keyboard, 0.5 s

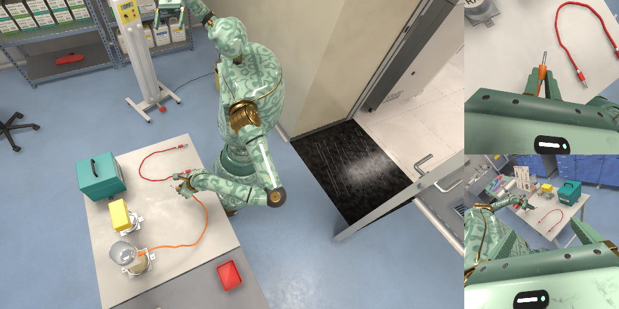R -265 645 1109, -12 45 -88, -96 18 22, 110. L -198 1064 496, -56 81 19, 33 0 95, 15. Base. Camera 1162, 3 84 54, 100 -4 0

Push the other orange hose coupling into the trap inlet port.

L> a36 r34 s55 q20 x14
